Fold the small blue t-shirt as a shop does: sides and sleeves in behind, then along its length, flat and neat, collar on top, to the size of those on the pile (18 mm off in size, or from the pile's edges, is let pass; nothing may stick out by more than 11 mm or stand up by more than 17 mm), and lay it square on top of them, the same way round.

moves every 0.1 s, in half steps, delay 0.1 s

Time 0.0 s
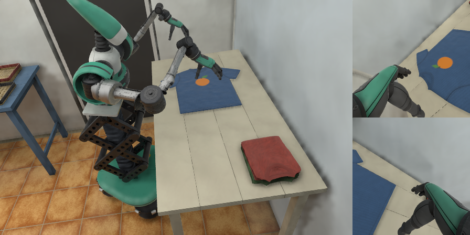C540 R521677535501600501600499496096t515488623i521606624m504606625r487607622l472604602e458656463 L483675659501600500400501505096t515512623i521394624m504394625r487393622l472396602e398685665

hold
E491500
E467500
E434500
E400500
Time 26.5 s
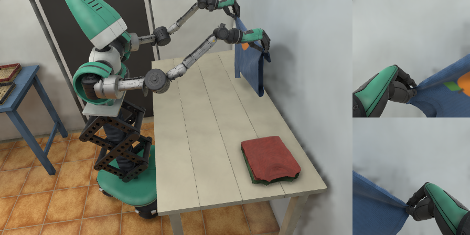C540 R581636516557582505582443508000t514537625i520551626m505551626r488547622l472549609e463647482 L571636623557582506419557492000t514463625i522448626m502449627r488453622l472451609e458661637

hold
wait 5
R500500500 L500500500
R500502500e497490497 L500502500e494492502
Re492484496 Le489486504
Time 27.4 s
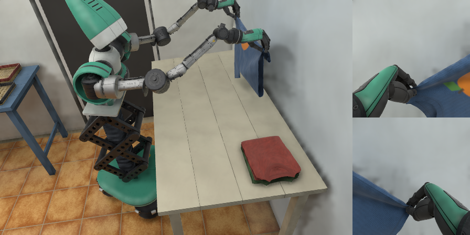C540 R581636516557582505582443508000t514537625i520551626m505551626r488547622l472549609e463647482 L571636623557582506419557492000t514463625i522448626m502449627r488453622l472451609e458661637

Re491480499 Le486480502
Re490482501 L496502501e485482500
Re490478501 Le484478501
Re488476502 Le484476501
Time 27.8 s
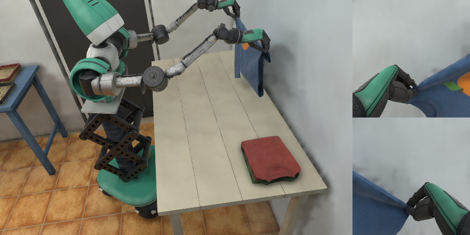C540 R581636516557582505581443508000t514537625i520551626m505551626r488547622l472549609e461643482 L571636623557582506419558492000t514463625i522448626m502449627r488453622l472451609e455658637

R500502500e490476501 L500502500e484476501
Re490478501 Le485478500
R497500499e492482502 L498500501e488480502
Re494486502 L498498501e492484501
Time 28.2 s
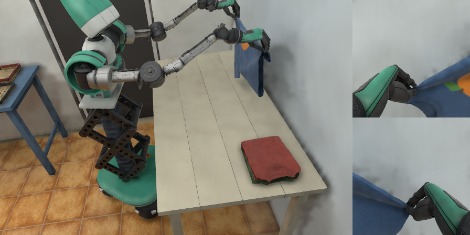C540 R581636516557582505582443508000t514537625i520551626m505551626r488547622l472549609e459638482 L571636623557582506419558492000t514463625i522448626m502449627r488453622l472451609e452653637

R500498500 Le496490499
hold
R500498500
hold
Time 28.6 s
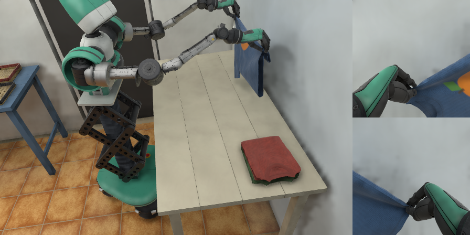C540 R581636516557582505582443508000t514537625i520551626m505551626r488547622l472549609e458635483 L571636623557582506419557492000t514463625i522448626m502449627r488453622l472451609e451651637

hold
hold
hold
hold
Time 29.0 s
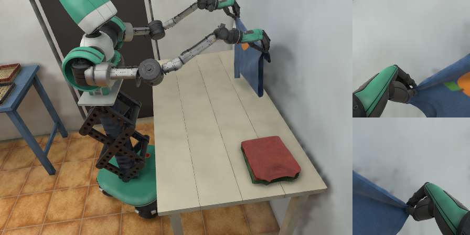C540 R581636516557582505582443508000t514537625i520551626m505551626r488547622l472549609e458635483 L571636623557582506419557492000t514463625i522448626m502449627r488453622l472451609e451651637

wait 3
R500498500 L500498500
R504500501 L504500501
R507504502501498497500 L508504499
R509508501 L511508501501502497500
R511512501501500497500 L511512501
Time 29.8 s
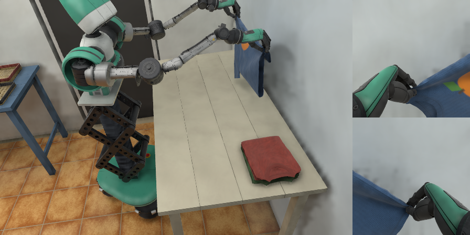C540 R582636516558582506581442508000t514537625i520551626m505551626r488547622l472549609e458635484 L572636623557582506419557491000t514463625i522448626m502449627r488453622l472451609e451651637

R513512500 L511516501501500497500
R511514501499500496500 L511514501501500496500
R506516500501500496500 L507516502501500496500
R504518499501500496500 L504516501501500496500
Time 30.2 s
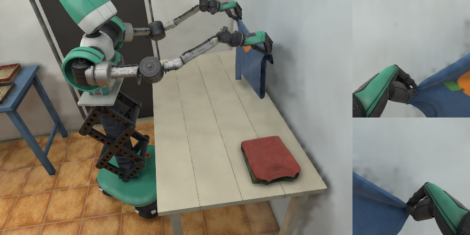C540 R585640516559580506580440508000t514537625i520551626m505551626r488547622l472549609e458635486 L575640623559580506420560493000t514463625i522447626m502449627r488453622l472451609e451652636

R502518499501500496500 L502516499501500496500
R498516501 L497516499
R494518500 L494516500499500498500
R487514498 L487516500
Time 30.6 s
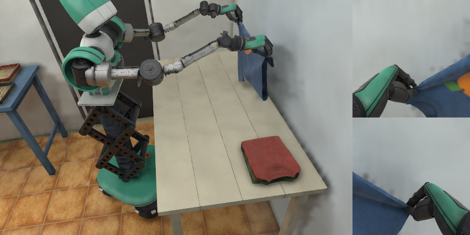C540 R585643516561579506579439508000t514537625i520551626m505551626r488547622l472549609e458638486 L575643623561579506421561493000t514463625i522447626m502449627r488453622l472451609e450654636

R478516496 L479516498
R470516497 L470516497
R465516496 L463514497
R461516496 L461516496
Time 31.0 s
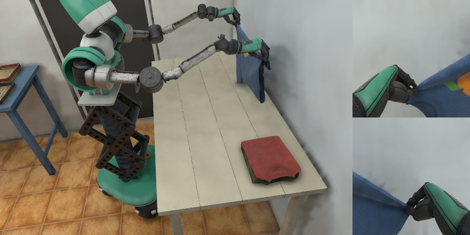C540 R581647516561579506579439508000t514537625i520551626m505551626r488547622l472549609e456644480 L571647623561579506422562493000t514463625i522447626m502449627r488453622l472451609e447658639

R461516496 L461516498
R461518498 L463518495
R463520497 L463518497
R463522497 L463520497501500502500
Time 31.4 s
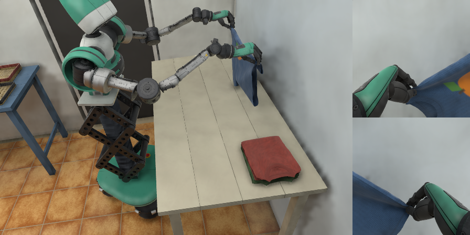C540 R573651515561579506578438507000t514537625i520551626m505551626r488547622l472549609e452654470 L562651622561579506422562493000t514463625i522447626m502449627r488453622l472451609e440664645

R463522497501498502500e481520466 L461522498
R461522496 L461524496499500503500
R459522496 L459522496
R459524496499500503500 L459522496e466506525
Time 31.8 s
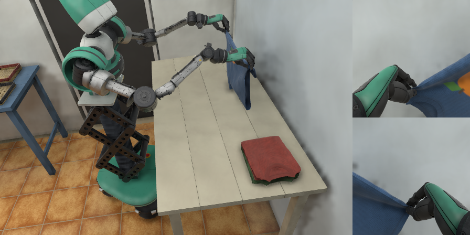C540 R566655514561579507579439508000t514537625i520551626m505551626r488547622l472549609e449658465 L555655621561579506421561493000t514463625i522447626m502449627r488453622l472451609e435666648

R459524496 L457524497501500502500
R457526497501500502500 L457526497
R457526497501500502500 L456526495499500503500
R458526494 L458526494
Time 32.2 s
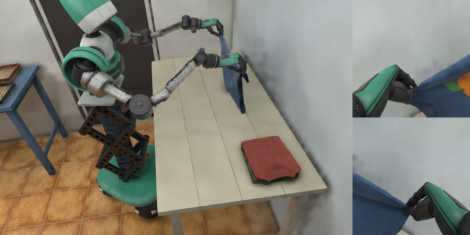C540 R556661514560580507579440508000t514537625i520551626m505551626r488547622l472549609e442664458 L546661621560580506421560493000t514463625i522447626m502449627r488453622l472451609e425668654

R458526494499500503500 L459526496501500502500
R459528496 L460526498501500502500
R459526496501500502500 L459528496
R461528496501500502500 L461528496499500503500
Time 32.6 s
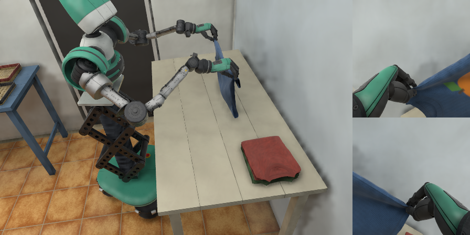C540 R548666513559580506580440508000t514537625i520551626m505551626r488547622l472549609e438668454 L538666620559580506420560493000t514463625i522447626m502449627r488453622l472451609e420669657

R461528496 L461528496499500504500
R463530497499500504500 L461528498
R463530497e476508478 L463530497
R463530497 L463530497499500503500
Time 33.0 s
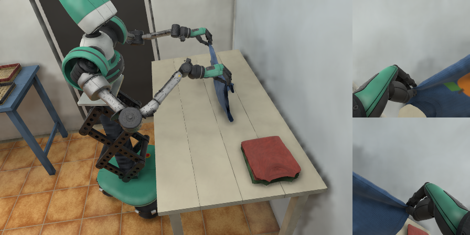C540 R540672512558581506581442508000t514537625i520551626m505551626r488547622l472549609e432671451 L530672619558581506419558493000t514463625i522447626m502449626r488453622l472451609e412670660

R463530497501500502500 L463530497
R463532497 L463530497501500504500e469490514
R463532495499500503500 L463532497e469488514
R463532495 L463532497499500503500
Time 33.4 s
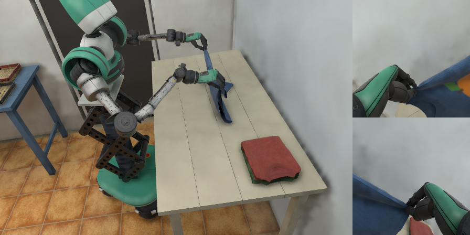C540 R533679511557582506582443508000t514537625i520551626m505551626r488547622l472549609e426674447 L522679618557582506418557493000t514463625i522448626m502449626r488453622l472451609e405669662

R463532497499500504500 L463534497499500503500
R465532496 L463532497
R465532496 L465532496501500502500
R465534496501498502500 L465532496499500504500
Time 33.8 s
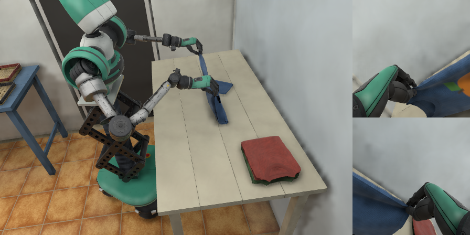C540 R525686510555583506583444508000t514537625i520551626m505551626r488547622l472549609e421676444 L514686618556583505417556493000t514463625i522448626m502449626r488453622l472451609e399668664

R465534496499498504500 L465532496
R465534496 L466532498
R466532498 L465534496501500502500
R468534498501500502500 L465534496501500504500
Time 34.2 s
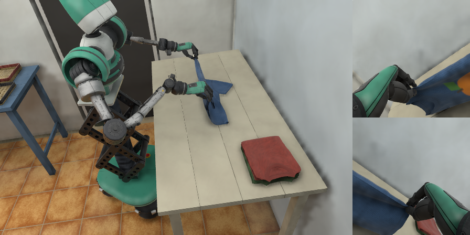C540 R518693509554584506584446509000t514537625i520551626m505551626r488547622l472549609e414677441 L507693617554584505416554492000t514463625i522448626m502449626r488453622l472451609e392668665

R467534496499500504500 L468534498
R467534496e477500488 L468534498499500503500e472502498
R466534498e477500488 L467534496e472502498
R468534498501500502500 L467534496499500504500
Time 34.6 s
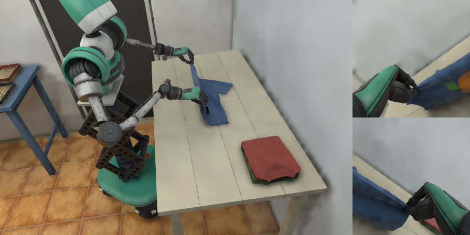C540 R511700509552585506585448509000t514537625i520551626m505551626r488547622l472549609e409678439 L500700616553585505415553493000t514463625i522448626m502449626r488453622l472451609e386669664

R467534496501500504500 L468534498
R467534496 L468534498
R470534497499500503500 L467536496501500502500
R470536497499500503500 L469536495
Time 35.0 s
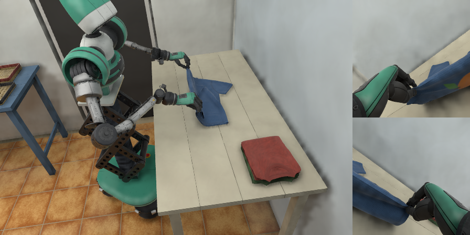C540 R504707508551586506585449508000t514537625i520551626m505551626r488547622l472549609e403679437 L494707616551586505414551492000t514463625i522448626m502449626r488453622l472451609e379670663

R470536497499500504500 L470536497499500504500
R470538497 L470536499
R472538496 L472536498e476504489
R472538496499500503500 L472538496501500502500
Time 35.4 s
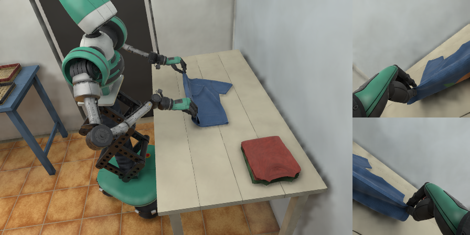C540 R498715508549587506587451509000t514537625i520551626m505551626r488547622l472549609e399680436 L487715615549587505413549492000t514463625i522448626m502449626r488453622l472451609e373672660

R470536497 L470538497501500504500
R470534497499500504500 L470536497499500504500
R470532497 L470532497
R470528497e486496494 L470528497499500503500
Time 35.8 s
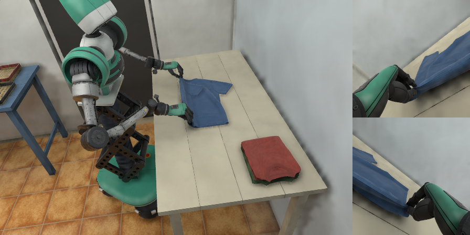C540 R491723507547588505587452509000t514537625i520551626m505551626r488547622l472549609e394680436 L481723614547588505412548492000t514463625i522448626m502449626r488453622l472451609e367673657

R470526497501500502500 L470524497
R472520496 L472520496501500502500
R472518498499500503500 L472518496
R477514499 L476514497501500502500e484494495
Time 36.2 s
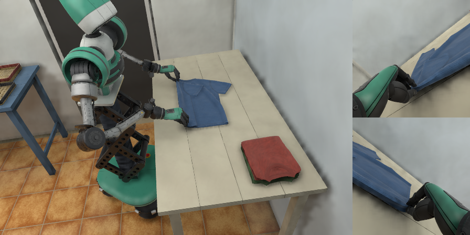C540 R485728506546588505588453509000t514537625i520551626m505551626r488547622l472549609e390679434 L475728614546589504412546492000t514463625i522448626m502449626r488453622l472451609e361674654

R480510498 L481510500e489492497
R487506498 L487506500
R491504499 L491504499
R496502499501500502500 L496502499
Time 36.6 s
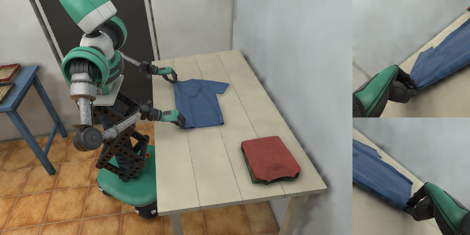C540 R481731506546589505588454509000t514537625i520551626m505551626r488547622l472549609e388679434 L471731613546589505411546492000t514463625i522448626m502449626r488453622l472451609e358672653

hold
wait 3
R500500500
R502500499
hold
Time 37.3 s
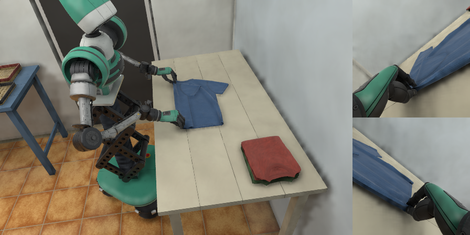C540 R480731506545589505589455509000t514537625i520551626m505551626r488547622l472549609e388679434 L470731613546589505411546492000t514463625i522448626m502449626r488453622l472451609e358672653

hold
R500500500
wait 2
R500498500 L500498500t505467484i497518492m503511494
R498496501t503522490i500490496m500497497r499505500l499505501 L497496499t503476490i498510495m502505496r499495500l499495501
R497494499t501503497i501505499m499509499r500512500l499511501 L497494499499500503500t501496497i499493500m501492499r500488500l498488501
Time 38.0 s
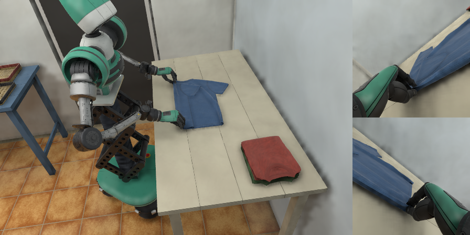C540 R481731506545589505589455509000t514537625i520551626m505551626r488547622l472549609e388679434 L470731613546589505411546492000t514463625i522448626m502449626r488453622l472451609e358672653

R497494499t500489500i501514501m499513500r499520500l499518501 L498494501t500511500i499486500m501487499r500480500l499482500
R500494500501500502500t500486500i501517499m500512499r500516500l500514500 L501494502t500515500i499485500m501484500r500483501l500486500
R500494500t500486501i500515499m500511500r500510500l501507499 L500494500t500515501i500489499m502488500r500490500l501492499
R500494500t500494500i500506499m500506500l501505499 L500494500501500502500t500506500i500496499m501494500l501494499
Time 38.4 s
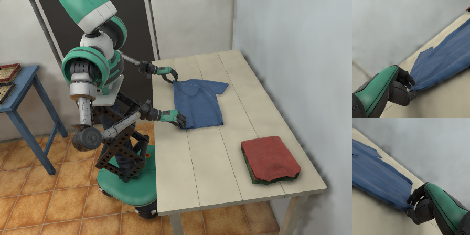C540 R480730506545589505589455509018t515530624i521563626m504563625r487565622l471566610e388678433 L470730613545589504411545492019t515470624i521435626m503437626r487435622l471435610e358671654

R498496501 L498496501
Rt500501500 Lt500499500i500501500l501497500
R500498500 Lm500501500
hold
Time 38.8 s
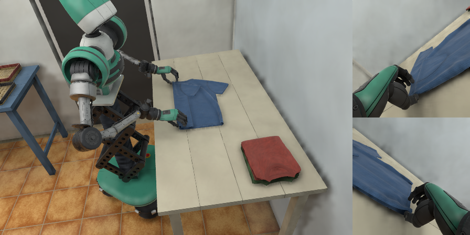C540 R480729506544590505589455509029t515525624i521569625m504569625r487569622l472571609e388678433 L469729613544590504411544492029t515475624i521431625m504431626r487431622l472429609e358671655

hold
hold
hold
L502500499
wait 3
R497500499499500503500t500496500i500504500m500504500r500505500l500505500 L498498501t500502500i500498500m500498500r500498500l500498500
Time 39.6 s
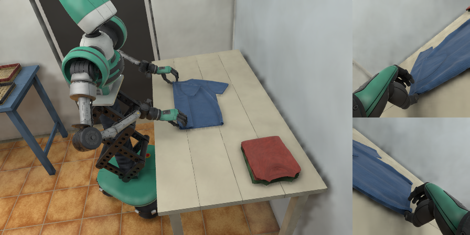C540 R480729506544590505589455509029t515525624i521569625m504569625r487569622l472571609e388678433 L470729613544590504411544492028t515475624i521431625m504432625r487431622l473429609e359671655

R496500499 L496498499499500503500
R493498498499500504500i500503500 L494498500499500504500
R491498499500500506500 L492498501500500506500
R491498497499500509500 L490498501501498508500
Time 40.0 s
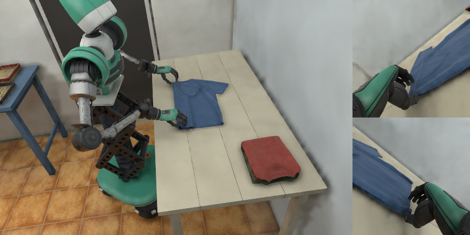C540 R479729506542591505590458509036t515522624i521573625m504573625r487573622l472575609e388677433 L469729613542591504410542492032t515477624i521430625m504430626r487429622l473427609e359670655

R489498497499500509500 L488498502499498509500
R489496497499500511500 L488496502499500511500
R491492497500500513500 L490494501498500513500
R494486495499500515500 L494488502499500515500
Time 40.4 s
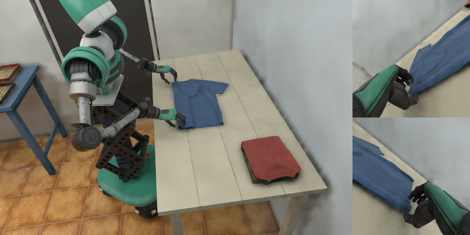C540 R476729505535593504593464509036t515522624i521573625m504573625r487574622l472575609e389675431 L466729613536593504407536491032t515477624i521430625m504430626r487429622l473427609e360667658

R497480497497502518500 L497480503499500517500
R499476498498502520500 L497474503500500519500
R502472499498500520500 L499472503498500520500e544462532
R506470500499498517500 L506472500499500517500e547468529
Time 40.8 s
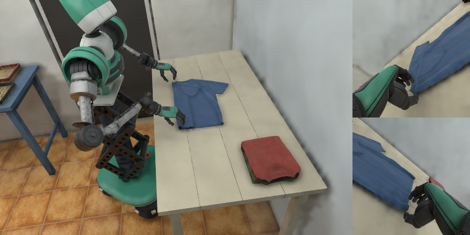C540 R475725504523597503597477509036t515521624i521573625m504573625r487574622l472575609e392673430 L465725614524597502403524491032t515477624i521430625m504430626r487429622l473427609e366661664

R514470504498498513500 L515472500499500515500e547474523
R529472506499500511500 L529470499499500511500e555478520
R538474509499500511500 L538474501499500511500e565478519
R545480509499500511500 L546482500499500511500e575476518
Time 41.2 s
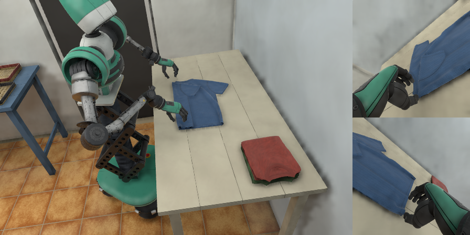C540 R479719505514599502599486510036t515521624i521573625m504573625r487574622l472575609e398673431 L468719613514599501401514491032t515477624i521430625m504430626r487429622l473427609e376655669

R545486509499500509500 L550488499499500509500e576474514
R544494505 L552494498e562494503
R541496504501500502500 L551496496501500502500e539530490
R544498505 L560498491
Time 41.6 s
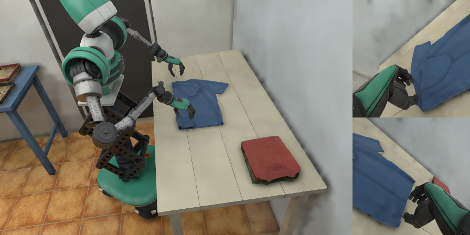C540 R488717507508600501599492510036t515521624i521573625m504573625r487574622l472575609e406676435 L478717613508600501401508491032t515477624i521430625m504430626r487429622l473427609e391651672

R548498506500500500500 L573498485498500501500
R554502506499500503500 L584498480499500503500
R560500504 L590498478
R562500503 L593498477
